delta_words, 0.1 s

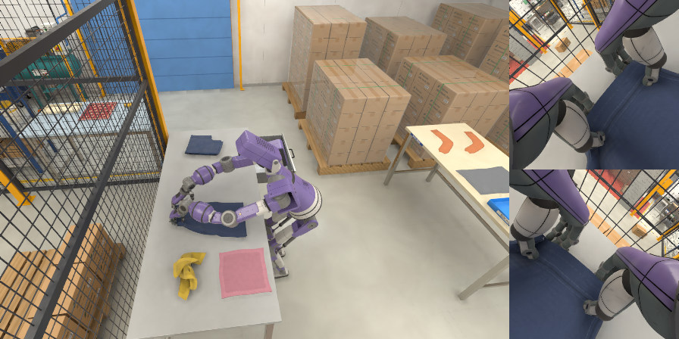R -505 1445 1174, 5 100 2, -94 5 -34, 21, tips 16 31 124, 21 66 125, 4 66 125, -13 67 122. L -490 1446 1067, 7 100 0, 98 -7 -17, 24, tips 16 -29 123, 21 -68 125, 4 -69 125, -13 -69 122. Base. Camera 2262, 0 68 74, 100 -1 0

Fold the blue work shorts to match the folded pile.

R down 4 away 1 tipaway 0 open 9t499494502i500500500m500500500r500499500 L right 1 down 5 near 2 tipaway 0 open 10t499508501i500499500m500500500r500501500
